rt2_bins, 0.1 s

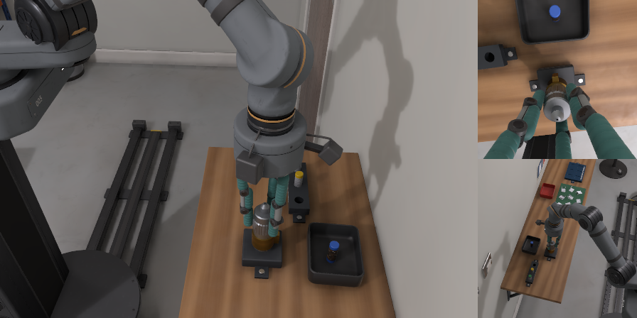R 583 -197 92, 0 0 -100, 57 -82 0, 36. Camera 568 -669 637, -4 75 -66, 100 6 0

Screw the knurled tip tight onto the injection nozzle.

0 128 128 128 130 128 114 255
